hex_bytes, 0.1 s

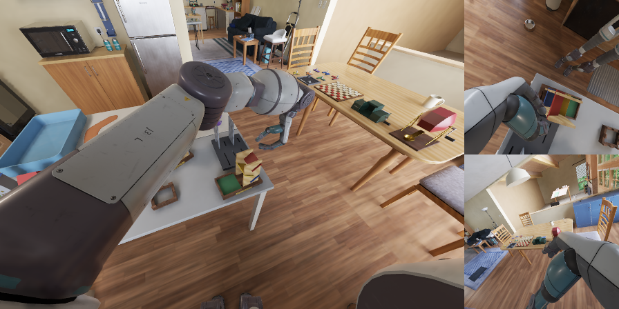R 570 124 255, -37 61 70, 90 5 43, 119, tips 21 -14 152, 30 130 154, 6 130 155. L 136 509 530, -85 52 -1, -50 -81 30, 17, tips 21 -39 153, 30 -76 154, 6 -77 154. Base. Head -4 48. Camera 731, 0 75 67, 100 0 0

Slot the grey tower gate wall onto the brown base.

8008008008008008000008008008008008008008008008007DE84B80D7D97908D4DB8800800800800800800800800800800800800800800
